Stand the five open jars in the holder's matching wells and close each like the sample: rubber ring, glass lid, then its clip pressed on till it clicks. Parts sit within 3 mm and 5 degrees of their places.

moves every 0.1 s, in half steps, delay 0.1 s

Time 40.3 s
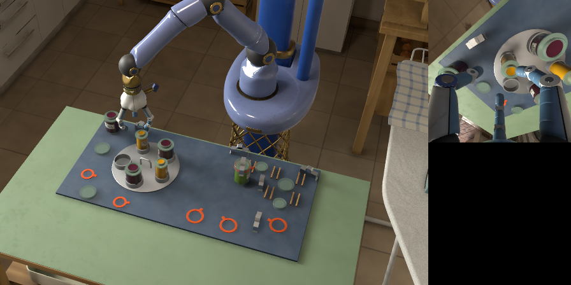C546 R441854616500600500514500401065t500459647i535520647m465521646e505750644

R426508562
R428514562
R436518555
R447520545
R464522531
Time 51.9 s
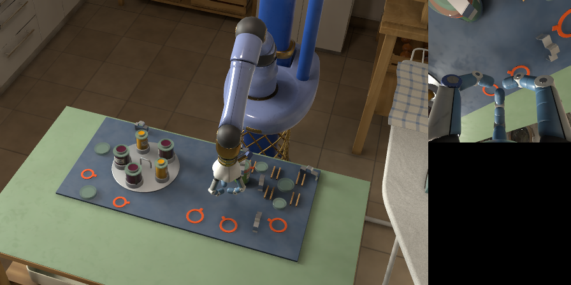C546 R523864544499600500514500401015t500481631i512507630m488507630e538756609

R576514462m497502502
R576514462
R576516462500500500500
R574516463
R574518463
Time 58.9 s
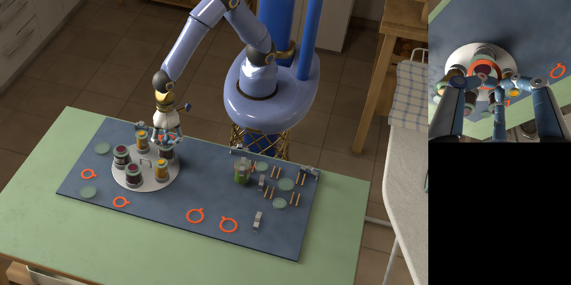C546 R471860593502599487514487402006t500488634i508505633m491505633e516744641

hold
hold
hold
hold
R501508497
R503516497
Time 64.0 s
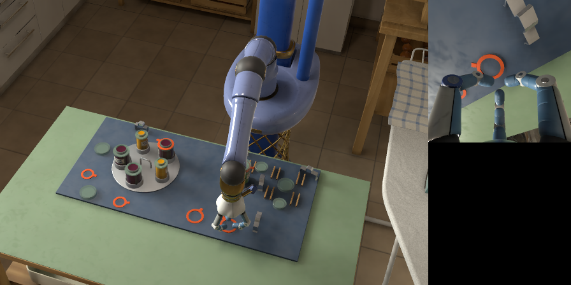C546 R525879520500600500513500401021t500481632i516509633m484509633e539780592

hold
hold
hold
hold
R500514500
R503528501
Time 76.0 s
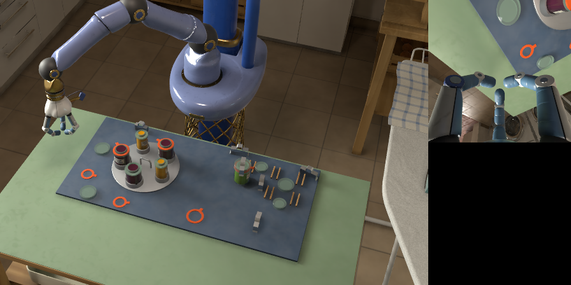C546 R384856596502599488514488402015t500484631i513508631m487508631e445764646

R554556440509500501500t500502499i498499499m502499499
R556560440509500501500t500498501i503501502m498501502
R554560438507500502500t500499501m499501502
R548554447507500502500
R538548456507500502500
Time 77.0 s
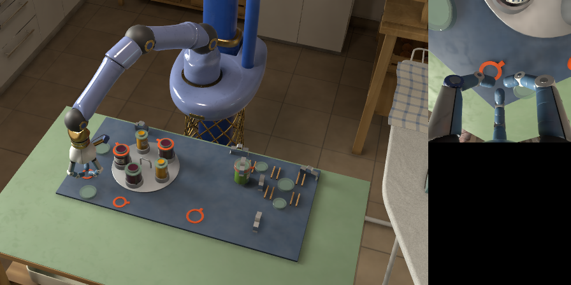C546 R403880575500600500514500401017t500483632i514508632m486508633e451777627

hold
R500500500
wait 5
R498500501
hold
hold
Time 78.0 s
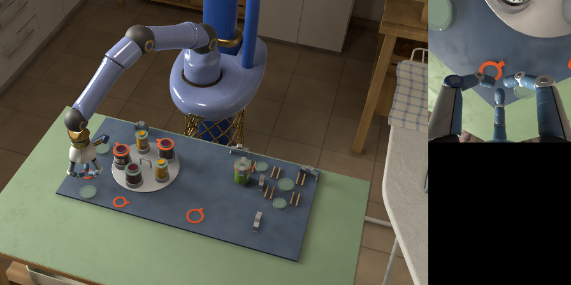C546 R403880575500600500514500401017t500483632i514508632m486508633e451777627

hold
R498510501
R497524499
R497528499
R500524500
R500516500
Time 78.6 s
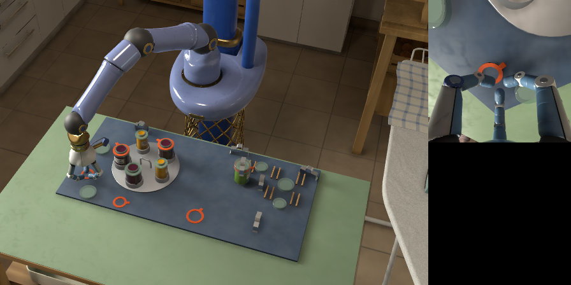C546 R402884575500600500514500401017t500483632i514508632m486508633e449780626

R500510500t500503500i498499500m502498500
R500506500t500505500i496498500m504497500
hold
Rt500504500i496498500m504498500
Rt500504500i496498500m504498500
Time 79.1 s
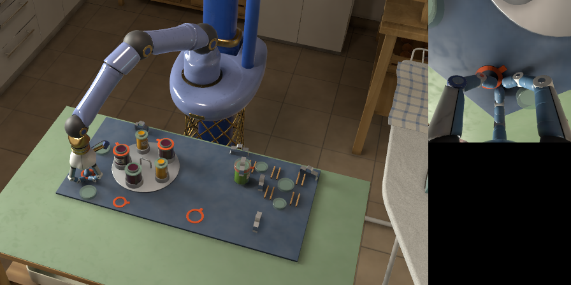C546 R402886575500600500514500401009t500487632i511506632m489506633e449781626

Rt500500499i499500500m501499499
Rt500502498i497498497m504497496
R500500500i497497496
Rt500504498i496497497m504496497
R500496500i497497498
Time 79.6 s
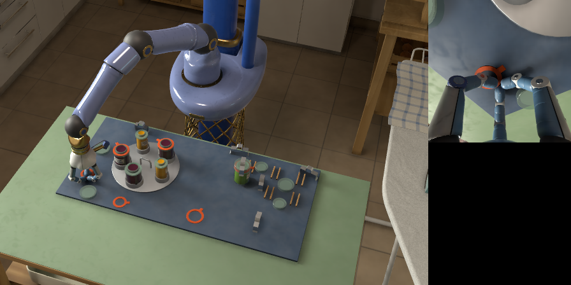C546 R402886575500600500514500401007t500488632i509506632m491506632e449781626

R500496500
R501494502
R501492502
R500484500
R499480498
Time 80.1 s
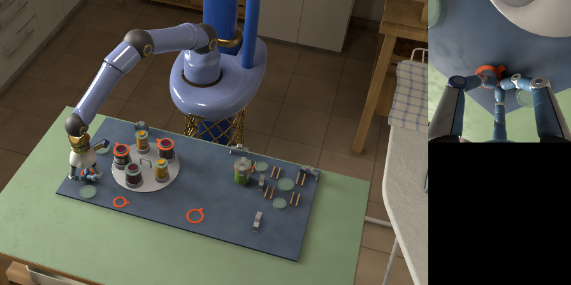C546 R402885575500600500514500401006t500487633i508506632m491506632e450780627

R500486500t500505497i499498499
R500494500
hold
hold
R500486500
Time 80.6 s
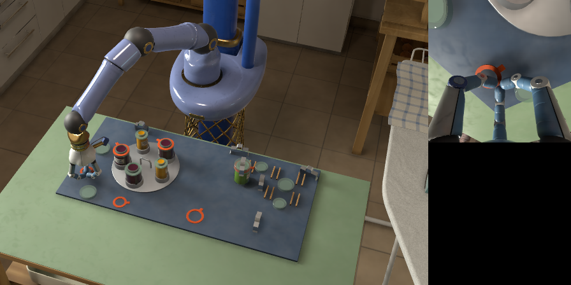C546 R402882575500600500514500401006t500488633i508506632m491506632e450779627

R504470501t500505496m502495497
R517450501497500499500
R531438498495498497500
R554436499493496498500i500498500
R577442498493496498500
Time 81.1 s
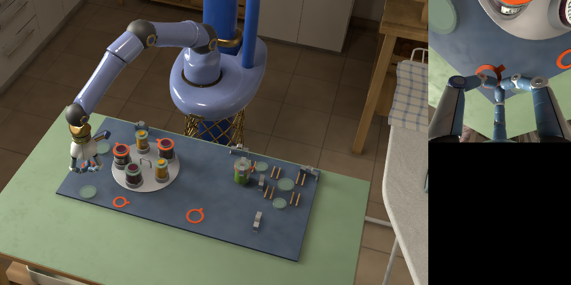C546 R407871574501600497515497401006t500487633i508506632m491505632e455768631

R590452498493498498500
R594462497493498498500
R598468498494496496500
R600472497494496496500
R598476498493498498500
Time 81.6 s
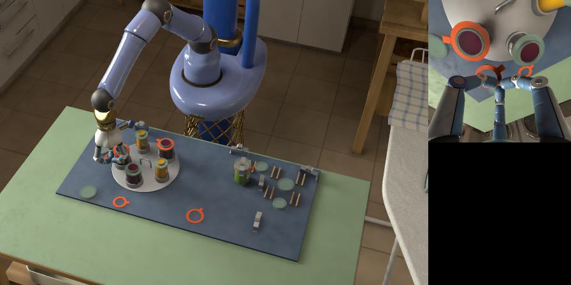C546 R429861573502600490517490402006t500487633i508506632m491505632e466754636

R600478497493498498500
R602480496492496496500
R600486497492496496500
R589492496493496498500
R575500497493496498500
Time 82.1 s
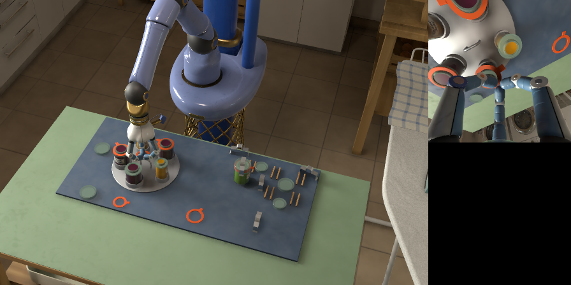C546 R456856572503598483520483404006t500487633i508506632m491505632e478745642

R552510498493498498500
R530516501495498497500
R513510500
hold
R500500500
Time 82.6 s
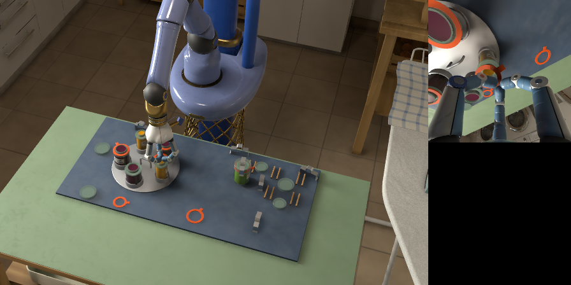C546 R468858571505597478522478405006t500487633i508506632m491505632e482743644

hold
hold
R502506499
R501514497
R501516497
R499514498
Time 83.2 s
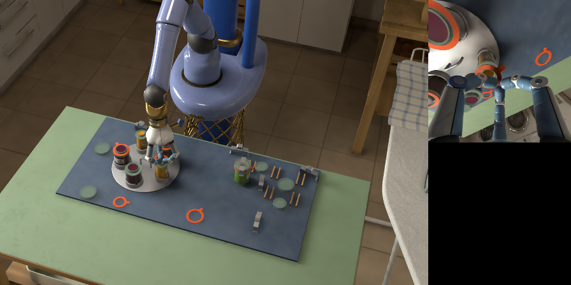C546 R468860571505598478522478405006t500487633i508506632m491505632e481744642

R500512500
R500508500
R500504500
hold
hold
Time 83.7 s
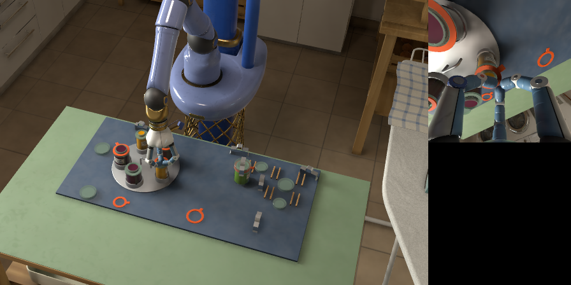C546 R468862571505597478522478405006t500487633i508506632m491506632e481745641

Rt500504498i500499500m501497499
Rt500501499m500499500
Rt500499500i501500500m499500500
Rt500498500i501501500m499501500
Rt500497500i502501500m498501500
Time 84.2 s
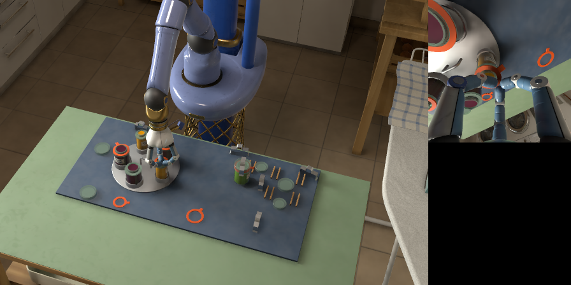C546 R468862571505597478522478405007t500487633i509506632m491506632e481745641

Rt500496500i505503500m495503500
Rt500498500
hold
hold
Rm499500500
hold
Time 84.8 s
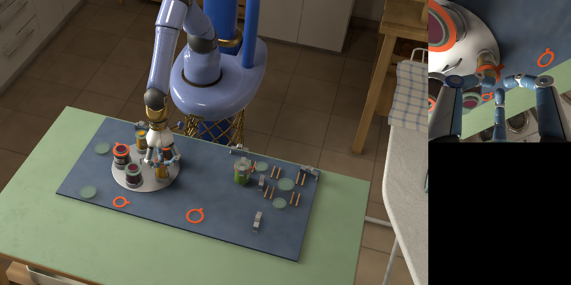C546 R468862571505597478522478405017t500483633i514509632m486508632e481745641

hold
R504490494t500498499i502501500m498501500
R512482486504498501500
R527490466508496504500t500498500
R543504444509496503500
R554518428509496503500
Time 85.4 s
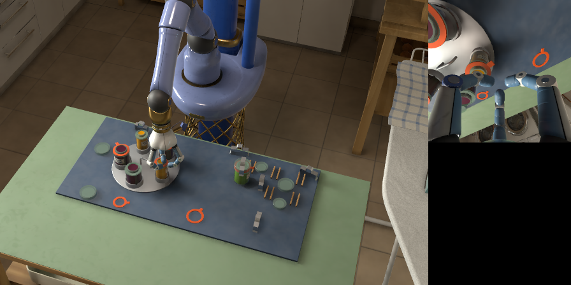C546 R472860565504598482524482405021t500482632i516510632m484509633e483746639

R560526420509496503500
R564530418509496503500
R562532419509496503500
R562536419509496501500
R559540422507496502500
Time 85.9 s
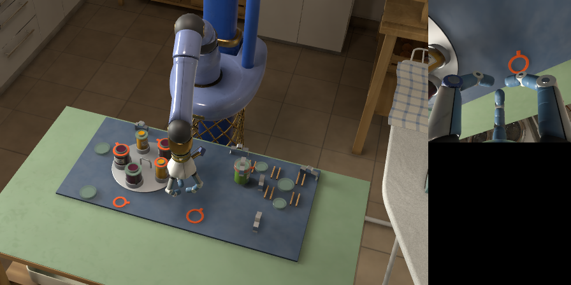C546 R489868542502600494528493404021t500481633i516510632m484509633e493765616

R551542431507496502500
R543540444507496502500
R524538465505498503500
R512532484
R503518495500500500500
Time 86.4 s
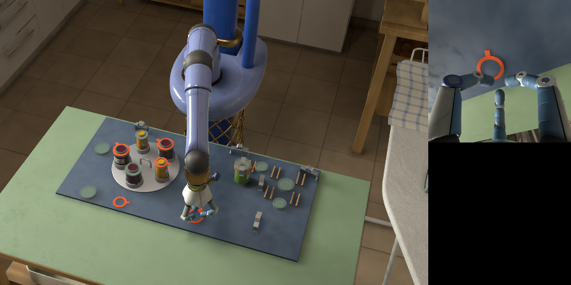C546 R499879530500600500530500405021t500481633i516510632m484509633e499786605

hold
hold
hold
R500500500
hold
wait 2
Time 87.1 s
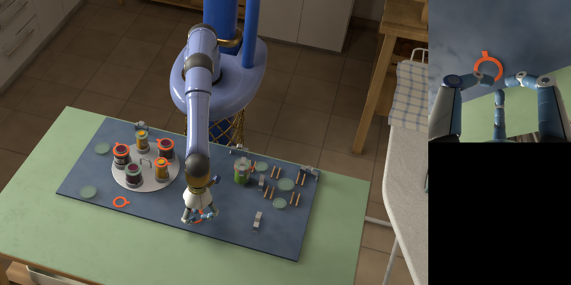C546 R499879529500600500530500405021t500481633i516510632m484509633e499786605

R499512498
R499526496
R499530496
R499524498
R500516500
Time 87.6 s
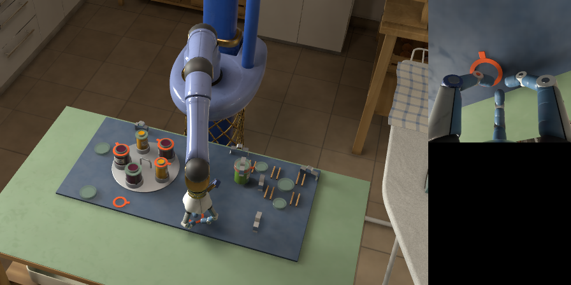C546 R498885529500600500530500405021t500481633i516510632m484509633e499790603

R501510502t500503500i498498500m502499500
R501506502t500506500i496497500m504497500
R500502500
Rt500505500i496498500m504497500
Rt500504500i496498500m505498500
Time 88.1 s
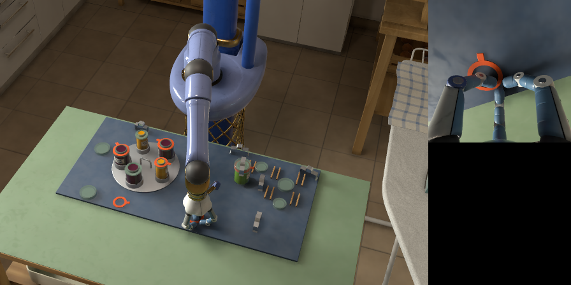C546 R499886529500600500530500405011t500487633i512507632m488507633e499791603

Rt500504500i496498500m505498500
R500498500i498499500m502499500
Rt500502498i498498497m502498497
Rt500503496i495497495m504497495
R500498500t500503497
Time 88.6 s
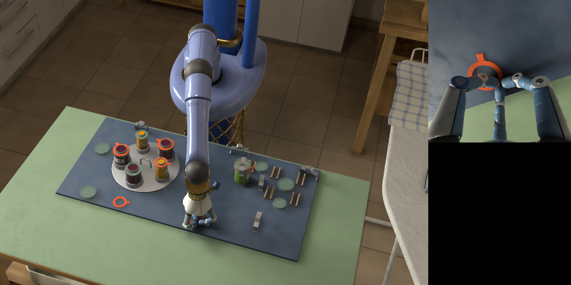C546 R499886529500600500530500405008t500489633i510507633m490506633e499791603

R500496500i496497497
R500494500m503497498
R500490500
R500484500
R501480502
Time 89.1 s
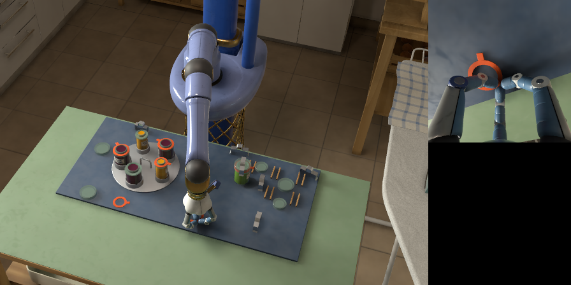C546 R499884529500600500530500405007t500488633i509507632m491506632e499790604

R501486502
hold
Rt500504497i498496498m502496498
hold
R498498501
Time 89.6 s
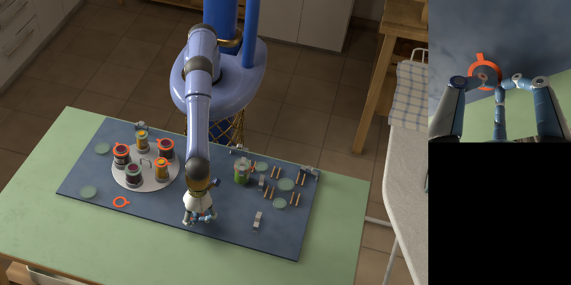C546 R499882529500600500530500405007t500488633i509506632m491506632e499789604

R498486501
R493472504498500501500t500504497i499497499m501497499
R481460512497500499500i500498499m500497499
R464450524497500499500
R446450534496500499500
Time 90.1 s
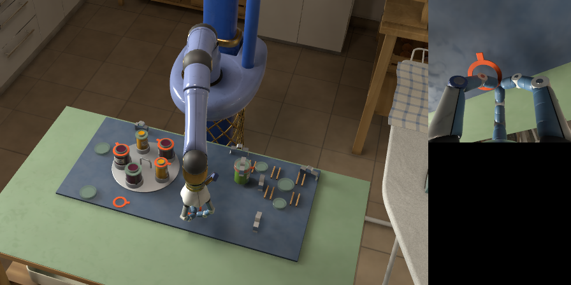C546 R494875532501600498530498405007t500488633i509506632m491506632e496780607

R434454542496500499500
R426460549495500497500
R424464550i500497499
R424468550497500499500i499497499m501496499
R424470550497500499500i500497499m500497499
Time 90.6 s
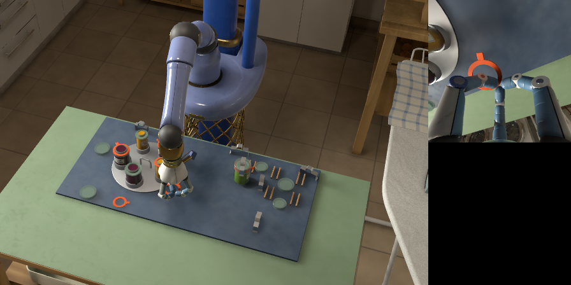C546 R478865543502600494530494405007t500488633i509506632m491506632e488766617

R422472553497500499500i500497500
R422474551497500499500
R422478551497500499500
R422482551496500499500
R429490546496500499500
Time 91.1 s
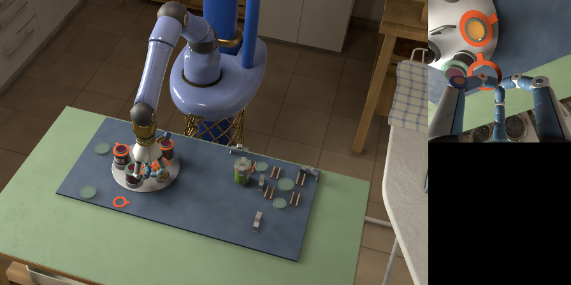C546 R455858558503599489530489405007t500488633i509506632m491506632e476754631

R440502541497500499500
R460514526497500499500
R479518513
R494514506
R499504503500500500500
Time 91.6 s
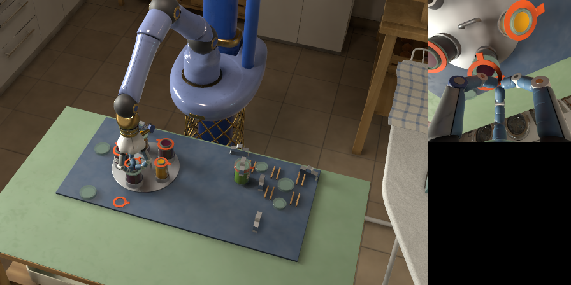C546 R446861565504599487530487406007t500488633i509506632m491506632e471753634

R500500500
hold
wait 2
R499504498496500499500
R499508496493500498500
R499512498495500497500
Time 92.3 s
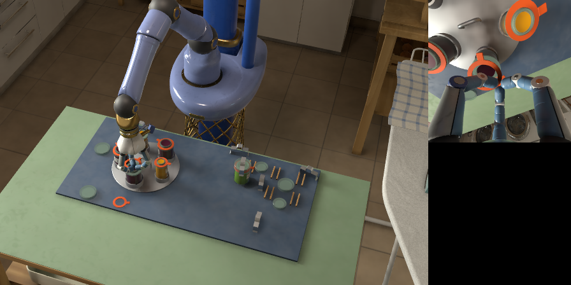C546 R446861564504599486530485406007t500488633i509506632m491506632e470753634

R502514499
R500512500
R500508500
hold
R500502500
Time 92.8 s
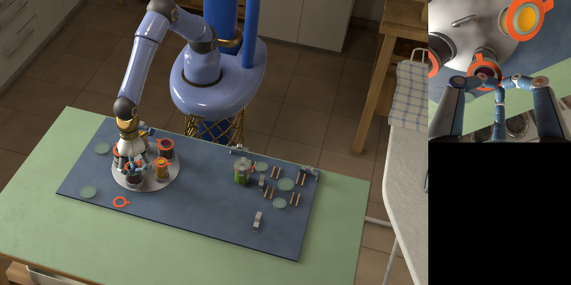C546 R446864564505599484530483406007t500488633i509506632m490506632e469755634

hold
hold
Rt500503498i500498499m500498500
Rt500501499i500499500m500499500
Rt500499500i501500500m499500500
Rt500498500i501501500m499501500
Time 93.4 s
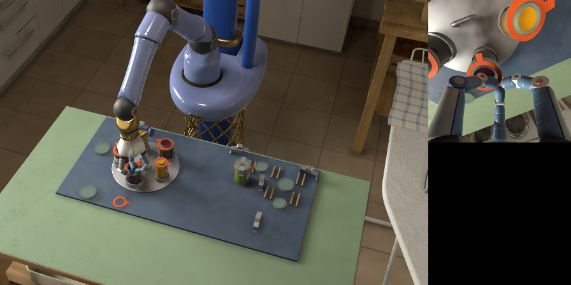C546 R446865564505599484530483406007t500488633i509506632m490506632e469755634

Rt500498500i502501500m498502500
Rt500494500i506503500m495503500
Rm495503500
hold
Rt500499500
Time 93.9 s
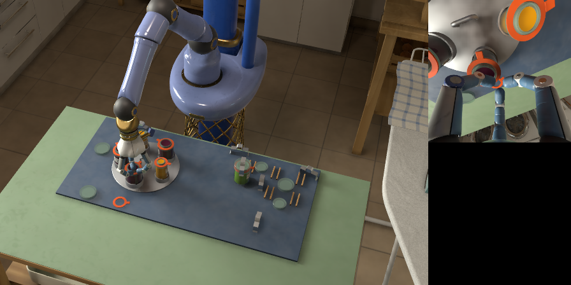C546 R446865564505599484530483406018t500482633i515509632m486509632e469755634

hold
hold
Rm499500500
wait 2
R496488495503500501500t500502499i499499499m501499499
R493478485504500501500t500505498i495497497m505497497
R482488464509500503500t500501500i499499500m501499500
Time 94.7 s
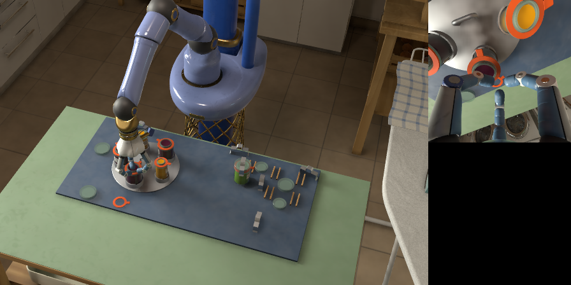C546 R445862562505599485530484406017t500483632i514508631m485509631e469755633

R471508442512500505500t500503498i495497498m505497498
R461530426514500504500t500499501i501501502m499501502
R461544424515500506500
R471558442512500505500
R482566464508500504500
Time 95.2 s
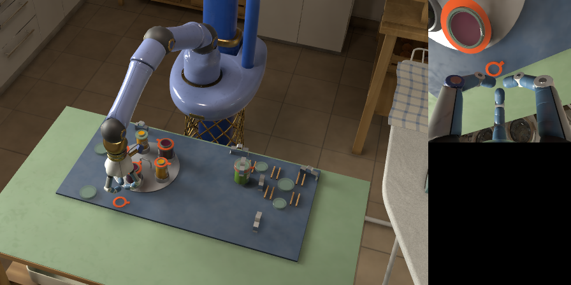C546 R436870546502600499531498405016t500484632i513508632m486508632e466778616

R491556484503500503500
R498540494
R499520498
hold
hold
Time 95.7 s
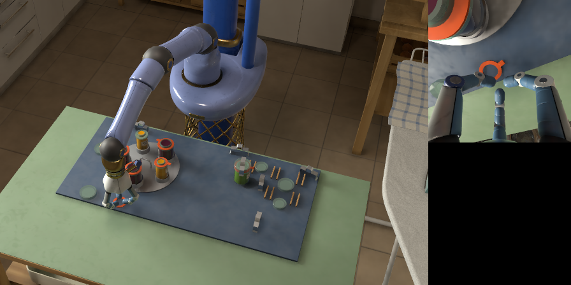C546 R435880544500600500531500405016t500484632i514508633m486508633e466787613

hold
hold
R500512500
R500526500
R498528501
